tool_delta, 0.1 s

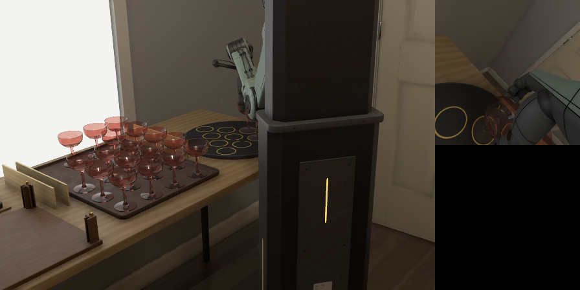R 100 607 2043, 0 100 0, 45 0 89, 85, tips 19 2 149, 31 105 150, 8 105 150, -14 52 68. Camera 1509, -1 35 94, 100 3 0

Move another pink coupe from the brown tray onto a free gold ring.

R500499499500500500508t500499500i500505500m500505500r500499506
